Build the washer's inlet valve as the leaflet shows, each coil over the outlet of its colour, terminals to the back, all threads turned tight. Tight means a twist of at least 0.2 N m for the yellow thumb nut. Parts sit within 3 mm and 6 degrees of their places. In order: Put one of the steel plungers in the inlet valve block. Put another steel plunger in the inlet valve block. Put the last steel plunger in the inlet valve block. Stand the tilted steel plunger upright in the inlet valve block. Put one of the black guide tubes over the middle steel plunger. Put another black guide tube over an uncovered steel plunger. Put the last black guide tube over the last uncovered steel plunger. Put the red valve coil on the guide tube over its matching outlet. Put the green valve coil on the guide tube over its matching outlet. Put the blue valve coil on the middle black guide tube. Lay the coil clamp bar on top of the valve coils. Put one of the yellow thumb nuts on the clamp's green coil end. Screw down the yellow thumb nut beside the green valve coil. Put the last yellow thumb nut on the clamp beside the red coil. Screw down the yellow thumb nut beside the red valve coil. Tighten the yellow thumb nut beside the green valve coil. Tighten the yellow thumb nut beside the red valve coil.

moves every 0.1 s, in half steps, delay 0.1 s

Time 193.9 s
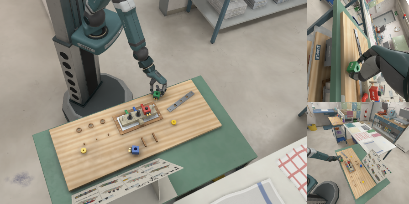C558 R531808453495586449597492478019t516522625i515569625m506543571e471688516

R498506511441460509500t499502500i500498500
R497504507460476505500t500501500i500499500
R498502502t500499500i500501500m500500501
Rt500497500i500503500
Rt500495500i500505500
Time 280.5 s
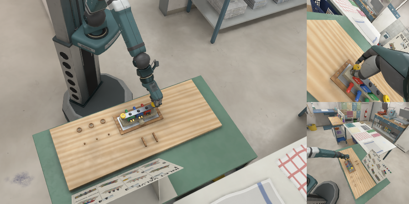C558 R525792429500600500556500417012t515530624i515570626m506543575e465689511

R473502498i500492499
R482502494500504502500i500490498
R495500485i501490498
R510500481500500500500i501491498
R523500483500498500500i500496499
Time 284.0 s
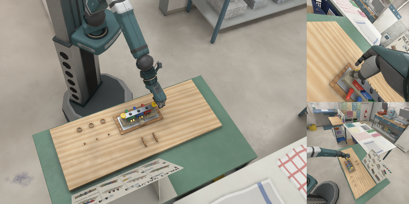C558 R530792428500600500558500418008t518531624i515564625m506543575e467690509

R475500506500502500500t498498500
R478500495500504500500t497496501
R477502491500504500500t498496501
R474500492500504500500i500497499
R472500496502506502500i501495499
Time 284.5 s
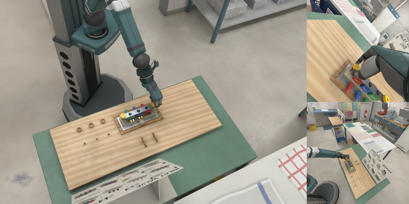C558 R525793429500600499556499417012t515530624i515570626m506543575e465689510

R473502498i501492499
R481502488500504500500i501491499
R489500480500504500500i501490498
R496500482
Ri500501500
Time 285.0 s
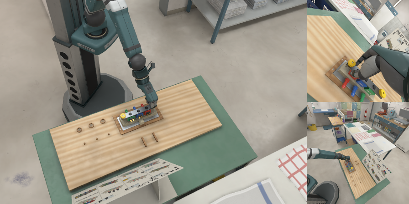C558 R520793426500600500553500415009t515529625i516562625m506543575e464689509

Ri499503501
Ri499504501
R502500500
R514500497500498500500i500501500
R524500499500496500500
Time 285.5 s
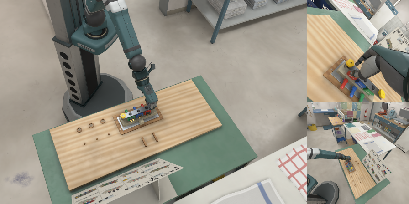C558 R521793425500600500553500415010t515529625i515565625m506543575e464690509

R527500502500496500500
R522500507500496500500
R521500510500496500500
R523500509500496500500
R526500505500496500500t505504499
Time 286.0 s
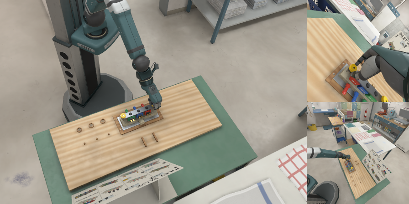C558 R526793426500600500556501417014t511525625i515564625m506543575e467690508

R527500502500496498500t506507499
R520500506t507510499
R507500513500498498500t506511498
R488500519t503509498
R475500518500500500500t499502500
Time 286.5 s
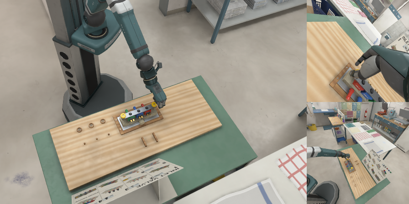C558 R530793429500600500558500419008t518531624i515564625m506543575e467690509

R475500506500502500500t497498501
R478500495500504500500t497496501
R477500491500506500500
R473500490
R470502492500506502500i499495499
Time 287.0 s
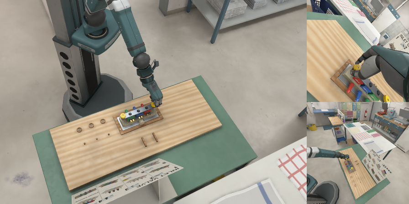C558 R525793429500600499556499417012t516529624i516570626m506543575e465689511

R468502495i499492499
R477500489502506500500i500490498
R489500480i501490498
R496500482500502500500i501492498
Ri499500500
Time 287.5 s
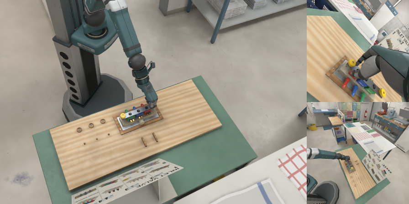C558 R520793426500600500553500415009t515529625i515562625m506543575e464689509

Ri500503501
R500500500
R497498497
R483482489500504500500i500502500
R465466479500508500500
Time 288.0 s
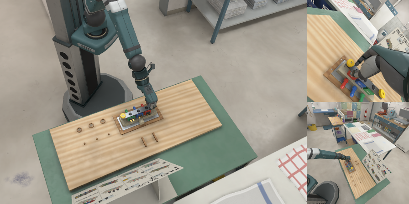C558 R520792425500600500552500415010t515529625i516564625m506543575e463689510

R435468463500516500500
R410480452500520500500
R395486450500524500500
R393488452500524500500
R394496458500522502500
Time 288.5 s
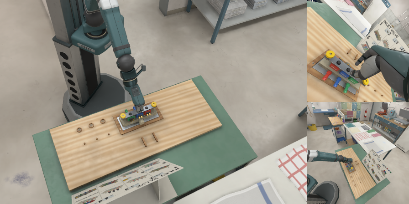C558 R500786415501600500538500407010t515529625i516565625m506543575e456687509

R404510464500518502500
R434532478500512502500
R469546488500506500500
R498536490
R517512486500498500500
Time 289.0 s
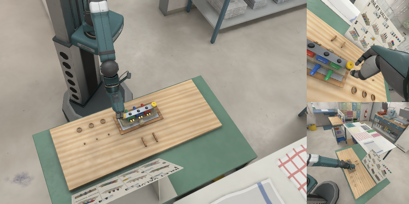C558 R484792409500600501527501404010t515529625i516565625m506543575e453689504

R523500493500494500500
R523500501
R523500503498496500500
R525500503500496500500t504503500
R528500498500496500500t506505499
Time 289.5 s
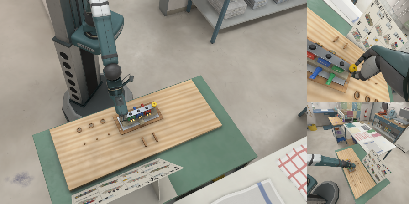C558 R489793408500600500530500405015t511524625i516565625m506543575e455690503

R527500494500496500500t507507499
R520500500t507510498
R510500510498498500500t505513498
R497498521t502511498
R483500524500502500500t500504499
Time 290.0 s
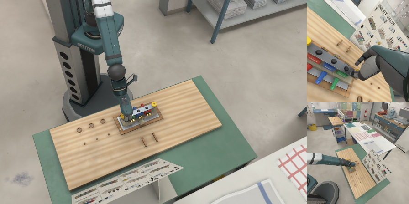C558 R493793409500600500533500406008t518531624i516565625m506543575e456690504

R478500513500504500500t498498501
R478500501500504500500t497496501
R477500497500504500500i499498500
R473500498500506500500t499498500
R470500503
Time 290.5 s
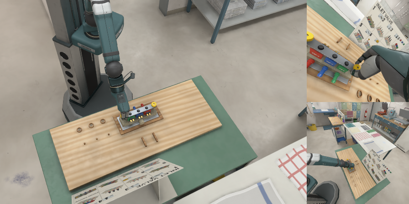C558 R489793411500600500530500405011t516530624i515569626m506543575e454689506

R473502506502504500500i500493498
R479500498502504500500i500491498
R489500488i501490498
R504500481i501492498
R518500478500498500500i500497499
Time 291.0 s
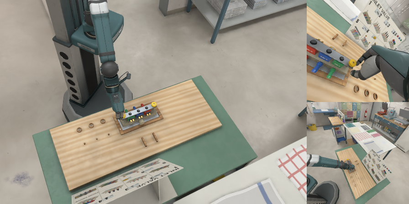C558 R484793409500600500527500404009t516529624i515562625m506543575e453689505

R522500487500496500500i500502500
R522500497500496500500i500504501
R523500503500496500500
R525500503500496500500
R526500498500496500500t507504500
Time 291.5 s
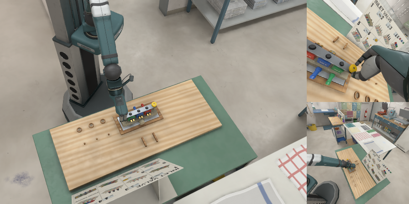C558 R489793408500600501530501405014t509525624i516564625m506543575e455690503

R528502496498496500500t509507500
R521502502t510511499i499501500
R512500510500498500500t510514498
R496500519500500500500t505512498
R482500522500502500500t501504499
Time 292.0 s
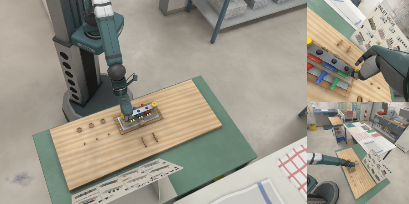C558 R494793409500600500533501406008t518531624i515565625m506543575e456690504

R476500513500504500500t497497501
R478500503500504500500t496495501
R477502497500504500500
R473500498500506500500i500497500
R470500503
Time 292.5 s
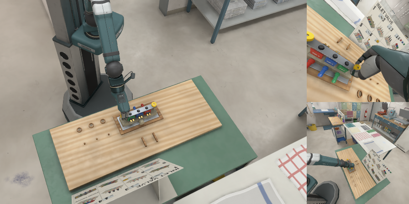C558 R489793411500600500530500405012t516529624i515569626m506543575e454689506

R468502505500506500500i500493499
R474500495i500491499
R484500483502504500500i501490498
R492500483i501493499
Ri500501500
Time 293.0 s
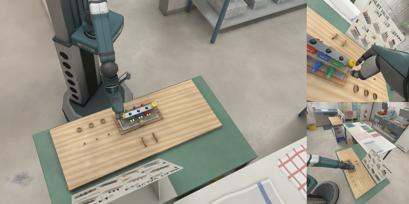C558 R483793409500600500526500403009t515529624i515562625m506543575e453689505

hold
hold
R500486500495492505500i500502500
R500474502492482512500
R503476503487472517500
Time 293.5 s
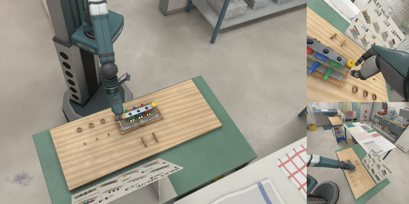C558 R483791408498600498530499405010t515529624i515564625m506543575e453688506

R505488503486466521500
R505496503485464524500
R503498505485466524500
R503496505484468522500
R503498503486472520500
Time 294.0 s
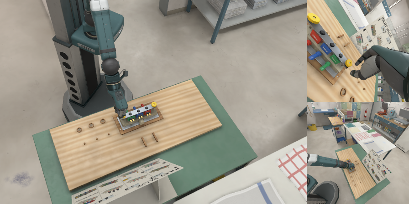C558 R483788409481597482557496418010t515529624i516565625m506543575e453687509

R502500502492484512500
hold
hold
hold
Rt499496501i500506502m500500503
Rt500486502i501517503m499505522
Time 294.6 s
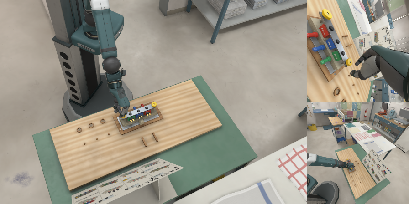C558 R483788409476594475565497424012t515528625i516566626m506543575e453687510

Rt500472501i504529501m497527543
Rt501468499i505531498m498551544
Rt500476498i506518498m499549526
Rt500487497i505511497m503531507
Rt500492498i503506498m503515500
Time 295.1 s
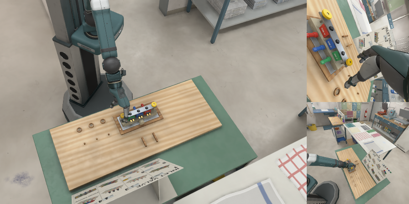C558 R483788409476594476565497424091t515493624i522601626m504595626e453687510

Rm502511500
hold
hold
R517504502500496500500t500511502i501490500m500489500
R530512506500494500500t500516502
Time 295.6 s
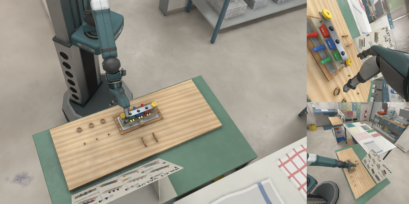C558 R485788409476594475566497425096t516490624i524600626m506603626e453687509

R528522506500494500500t500514501i500491500m500489500
R517528504t499510499i500492499m500489499
R509520502t499509499i500490499m500489499
Rt500512500i500490500m500488500
Rt500512500i500488500m500488500
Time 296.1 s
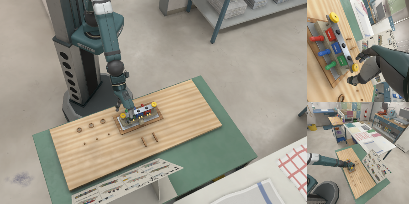C558 R489793410477594475568497427058t515511624i524583625m506584625e455688507

Rt500501500i500499500m500499500
Rt500503500i500497500m500499500
Rt500503500i500496500m500495500
Rt500504500i500495500m500495500
Rt500504500m500495500
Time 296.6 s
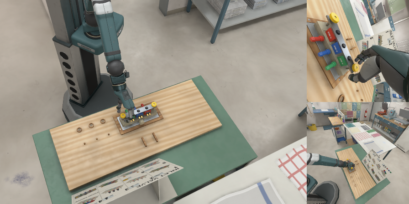C558 R489793410477594475568497427042t515518624i524575625m506575625e455688507

Rt500503500i500498500m500499500
Rt500504500i500495500m500495500
Rt500504500i500495500m500495500
Rt500505500i500495500m500495500
Rt500505500i500495500m500495500
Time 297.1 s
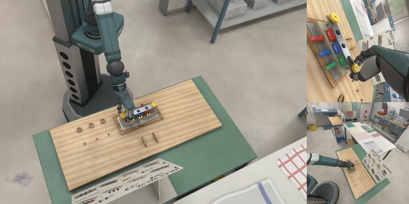C558 R489793410477594475568497427031t515523625i524569625m506569625e455688507

Rt500505500i500495500m500495500
Rt500505500i500495500m500495500
Rt500505500i500494500m500495500
Rt500505500i500494500m500501500
Rt501512497i499493498m500494498
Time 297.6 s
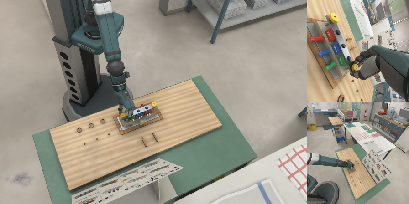C558 R489793410477594475568497427021t515529625i524564626m506565626e455688507

R500502500t503527490i497486495m499487494
Rt505539480i496479491m499480490
Rm499481490
R500500498505510493500t504539480i497477491m499479490
R497500495514528480500
R494500493520542471500
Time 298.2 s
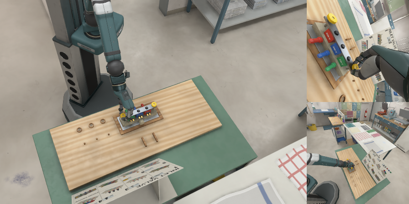C558 R489793410481596481561496421015t515532624i524563626m502560624e455688506

R494500493521548467500t505539480m503483492
R495498495517548466500t505535483i495479491m504486493
R495498495513548466500t507538480i494478490m503484492
R493500497511548465500t509538480
R491500498508550463500
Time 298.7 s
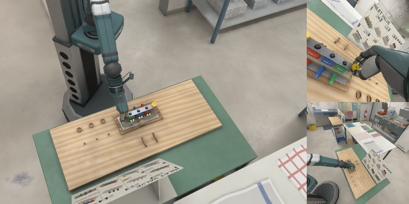C558 R489793410508600498521496402014t511532624i521563626m502560624e454689505

R490502500504548460500m503483492
R492502500499548459500
R494502501499536469500i499475490m503485494
R498502500
R500502500499504496500
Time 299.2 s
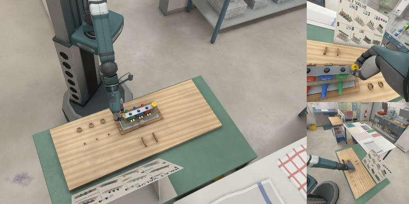C558 R488793410533594492487496401015t512531624i517564626m505559623e453688507

hold
Ri503474489m500486494
Rt509538482m500487495
Rt504519494i501488497m501494498
Rt499499500i497499500m500501500
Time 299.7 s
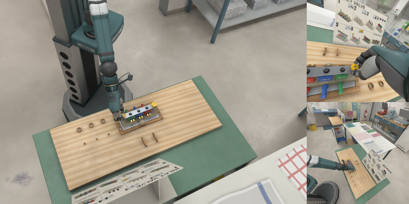C558 R488793410533594492487496401015t513532624i522564626m505559623e453688507

Rt499497500i495502500m500503500
Rt499496499i496504499m500504500
Rt501489500i499510499m500512501
Rt503490500i501511499m501514502
Rt503494501i504504500m501509502
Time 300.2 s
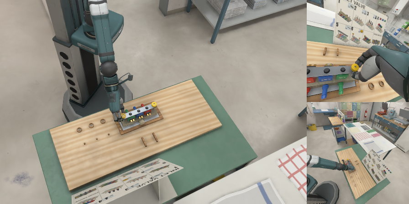C558 R488793410533594492487496401036t513521624i518574625m505571624e453688507

Rt502499501i503499500m501502501
R502498500501486512500t501501500i504497500m501499500
R506498499501464533500
R508498498500446545500i502499500
R508498498494440548500
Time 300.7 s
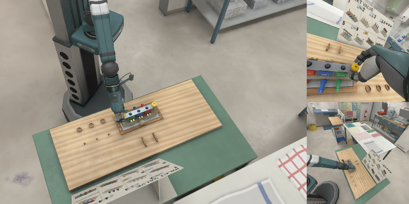C558 R488793410516599497509496401037t515521624i523573625m506573625e454689506

R508498500490440545500i501500500
R509500504485440544500
R508502507478440542500
R506502507474440541500
R503500505478456531500
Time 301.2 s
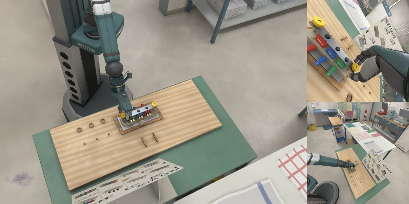C558 R489793410481596480561496421037t515521624i524573625m506573625e455688506

R503500503
hold
R502500500500500500500
R500500500
Ri500499500m500499500
R500500500t501503500i500498500m500498500
R502500500t502516497i499492498m500493498
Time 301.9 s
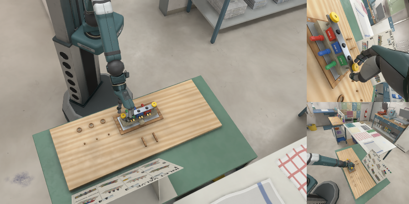C558 R489793410477594474568496427036t515521624i524572625m506572625e455688507

Rt500504500i500495500m500495500
Rt500502501i500496501m500496501
Rt499494501i500498501m500497501
Ri500495500m500496500
Rt500497500i500494500m500495500
Ri500496500m501500500
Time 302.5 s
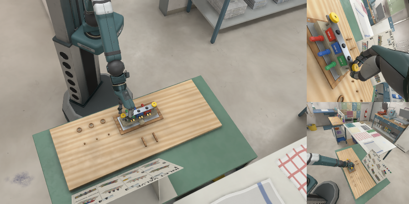C558 R489793410477594474568496427026t515524624i524564626m506564626e455688507

R500502502t501514497i499493497m500494497
Rt503528491i498486494m499488494
Rt504539483i497480492m498482491
hold
R500500500507512492500i497479492m500483492
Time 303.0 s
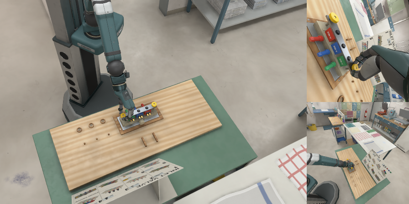C558 R489793410478594474568496427017t516530623i524563625m504561624e456688507

R497500497516530480500i496478491m501483492
R497500495523542472500
R495498495522546469500t505536483
R493498495517548467500
R491500496513550466500t509536483i499481492m498481491
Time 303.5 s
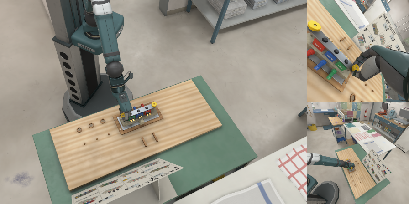C558 R489793410496600494538496408016t510530623i522560625m507562624e455689505

R489500498511550465500
R490500500506550464500t512536483
R492500500504548460500
R492500502500548461500
R494502501499536469500t515534484i494482492
